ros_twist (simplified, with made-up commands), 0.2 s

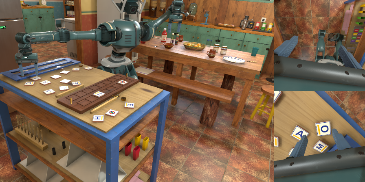R 109 -810 86, 1 0 -100, -43 -90 -1, 66. L 348 228 310, 0 0 -100, 0 -100 0, 110. Base. Camera 1346 -1134 557, -64 64 -43, 68 73 7

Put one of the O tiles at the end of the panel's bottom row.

right_twist: {linear: {x: -0.050, y: -0.029, z: -0.090}, angular: {x: 0.03, y: -0.02, z: -0.28}}
right_gripper: {position: 0.067}
left_twist: {linear: {x: 0.000, y: 0.000, z: 0.000}, angular: {x: 0.00, y: 0.00, z: 0.00}}
left_gripper: {position: 0.110}
cmd_vel: {linear: {x: 0.000, y: 0.000}, angular: {z: 0.00}}
